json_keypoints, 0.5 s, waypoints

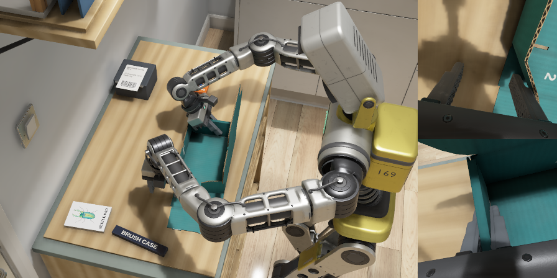R 435 -124 39, -61 -5 -79, -8 100 0, 9. L 528 155 46, 1 0 -100, -100 -8 -1, 63. Base. Camera 147 1031 1452, 17 -61 -78, -96 -27 0
{"right": {"points": [508.0, -118.1, 134.3, 436.2, -138.2, 39.1, 433.9, -109.1, 39.2]}, "left": {"points": [526.6, 155.1, 166.3, 486.8, 151.3, 45.7, 569.9, 158.2, 46.9]}, "base": [0.0, 0.0, 0.000]}

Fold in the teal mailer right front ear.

{"right": {"points": [508.6, -118.7, 133.7, 436.2, -136.4, 38.7, 434.3, -110.2, 38.9]}, "left": {"points": [512.5, 87.4, 165.8, 488.1, 85.5, 45.7, 538.4, 89.6, 46.0]}, "base": [0.1, 0.0, 0.000]}
